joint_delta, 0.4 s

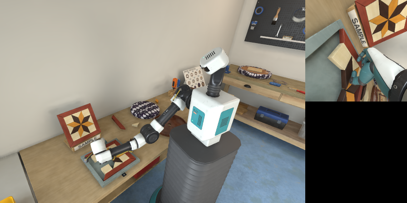R joints 44 0 44 -44 -101 63, 506 -351 29, -51 -12 -85, 24 -97 -1, 22, tips 17 21 106, 17 71 107, 6 45 62, -10 42 56, -22 42 51. Torso joints 323. Base. Camera 679 486 884, -46 -74 -48, -87 50 7

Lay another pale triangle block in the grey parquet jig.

R496501534497479478502t500500500i499503502m500500501r500500501l500500500
